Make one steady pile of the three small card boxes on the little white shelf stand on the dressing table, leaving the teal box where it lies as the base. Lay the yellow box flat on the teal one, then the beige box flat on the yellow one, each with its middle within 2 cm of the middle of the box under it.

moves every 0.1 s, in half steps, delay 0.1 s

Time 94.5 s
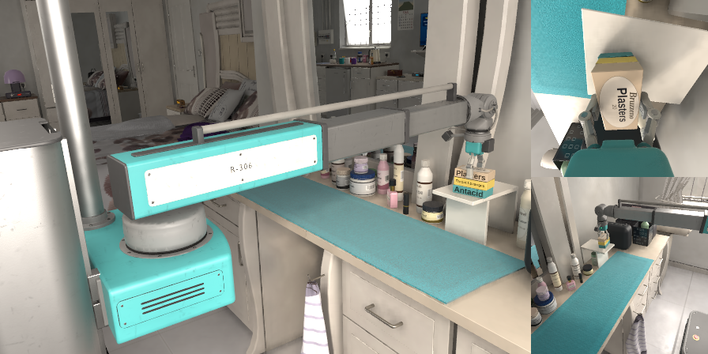C516 R649604577500600500574500567049e628555563

hold
hold
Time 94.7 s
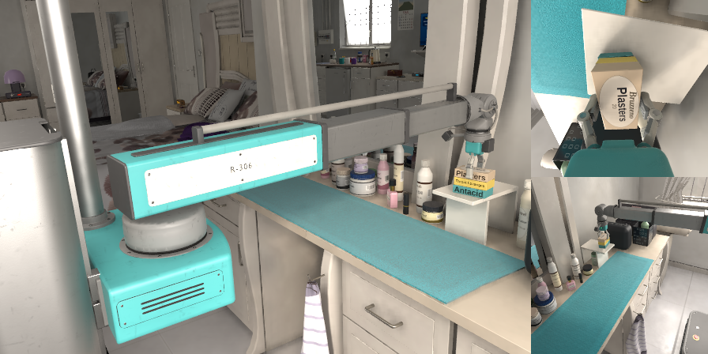C516 R649604577500600500574500567054e628555563

hold
hold
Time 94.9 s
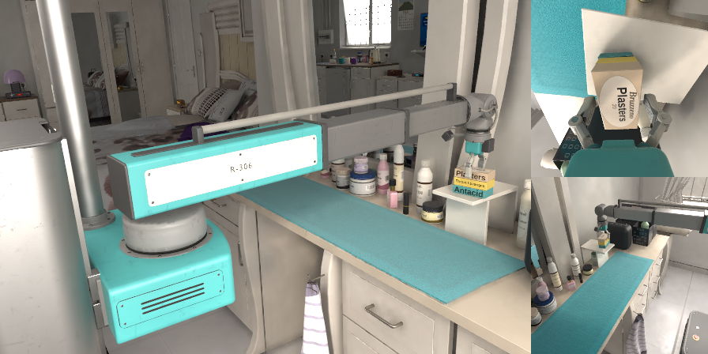C516 R649604577500600500574500567068e628555563

hold
hold
R500496500
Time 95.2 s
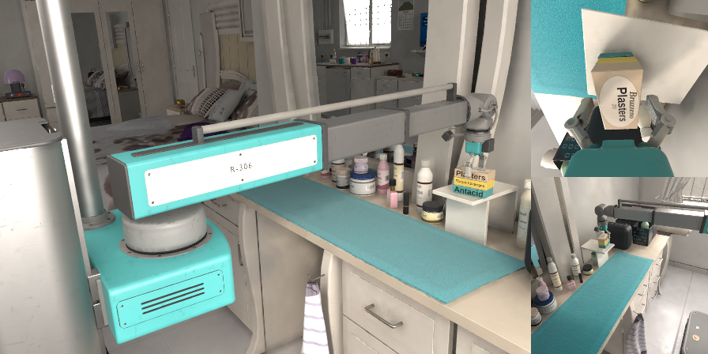C516 R649604577500600500574500567070e628555563

R500484500e502486501
R501468498e502470501
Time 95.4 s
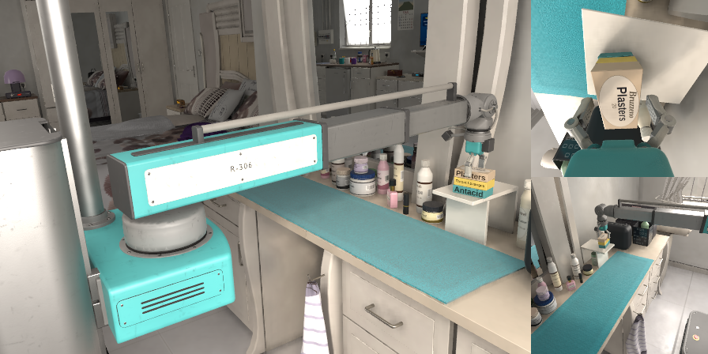C516 R649604577500600500574500567070e628555563

R501454498e502458501
R500442500e502454501
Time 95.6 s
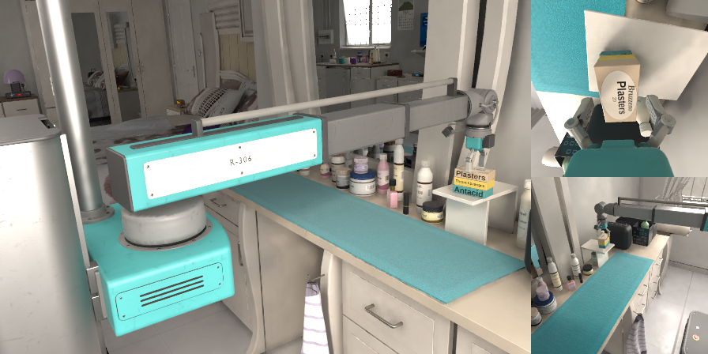C516 R649600577500600500574500567070e628552563

R500442500e500454500
R500442500e500456500
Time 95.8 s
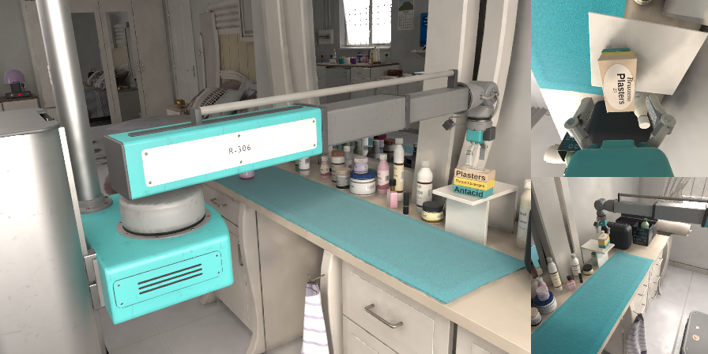C516 R649595577500600500574500567070e628547563

R500442500e500456500
R500442500e500456500
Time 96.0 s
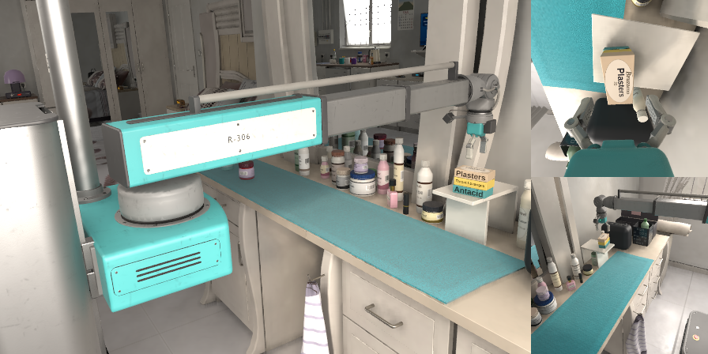C516 R649590577500600500574500567070e628542563

R498442499e500456500
R498452499e500456500
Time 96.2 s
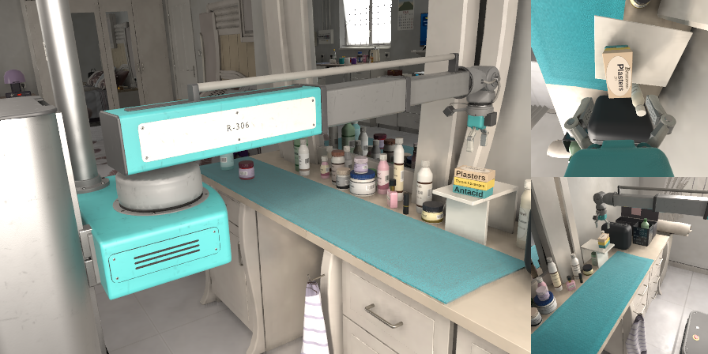C516 R649585577500600500574500567070e628537563

R500466500e500466500
hold
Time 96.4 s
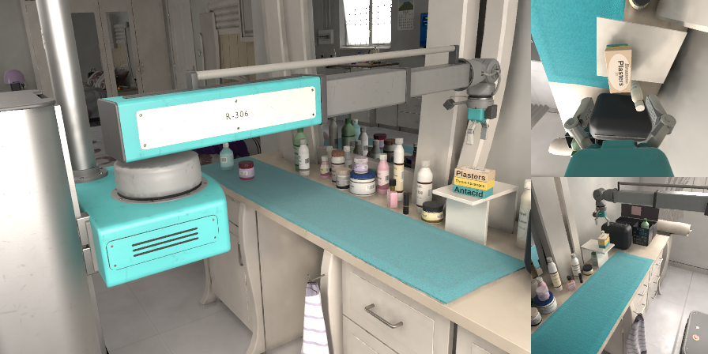C516 R649580577500600501574500567070e628532563

hold
hold
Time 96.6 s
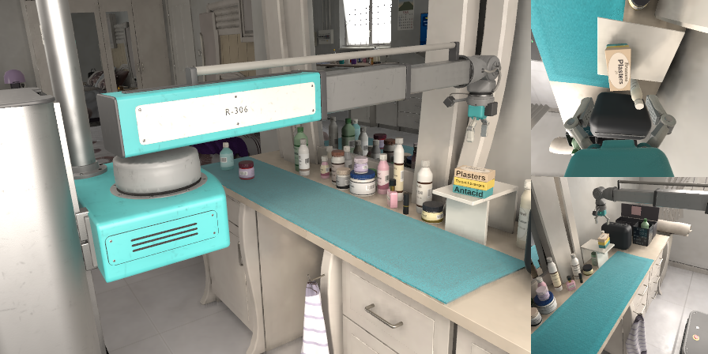C516 R649579577500600500574500567070e628530563

hold
hold
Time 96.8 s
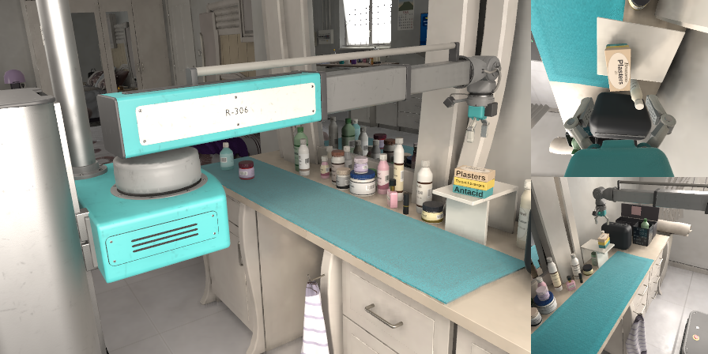C516 R649579577500600500574500567070e628531563

hold
hold
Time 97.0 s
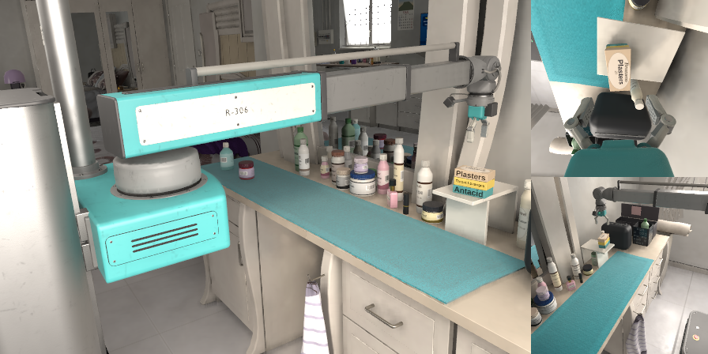C516 R649579577500600500574500567070e628531563

hold
hold
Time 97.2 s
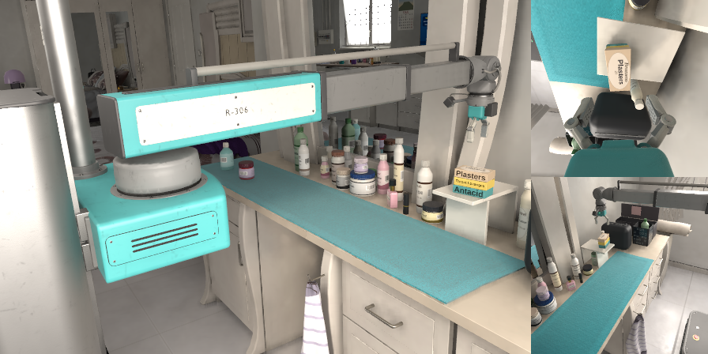C516 R649579577500600500574500567070e628531563

hold
hold
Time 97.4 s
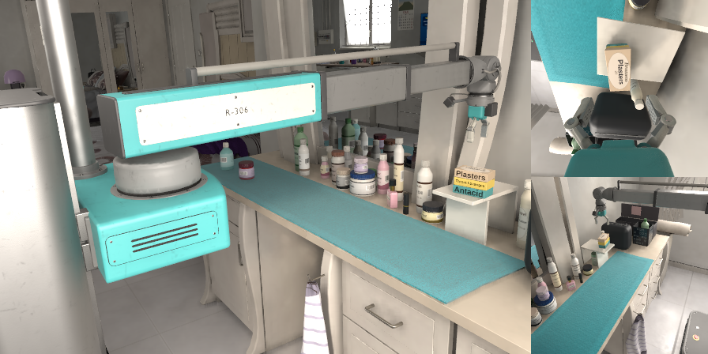C516 R649579577500600500574500567070e628531563

done
